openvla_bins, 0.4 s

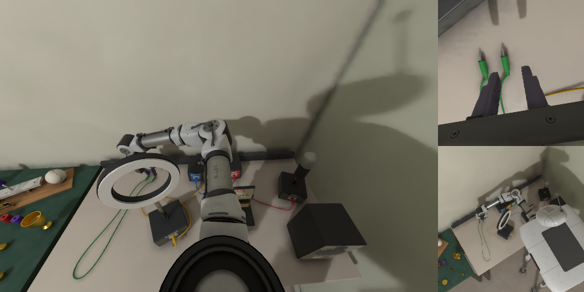R -344 140 742, 4 65 76, 96 18 -20, 30. Base. Camera 684, 0 -72 -70

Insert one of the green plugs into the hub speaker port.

121 137 137 129 130 129 69 128 128 128
